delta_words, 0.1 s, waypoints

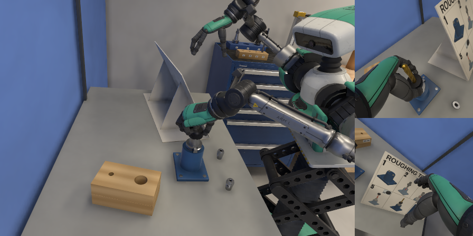R 147 242 930, 0 100 0, -99 0 -12, 96, tips 15 -12 123, 21 106 124, 4 106 125, -13 107 122, -28 104 102. L 100 398 632, 13 93 34, 95 -2 -30, 35, tips 17 -20 124, 24 -69 125, 7 -71 125, -10 -41 58, -21 -40 53. Base. Camera 1392, 6 50 87, 99 -11 0

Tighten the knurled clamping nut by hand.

R left 1 cw 1 L left 1 near 1 tipaway 1 cw 13 close 15t498484496i499505499m499508498r500500500l500499499 B500500500
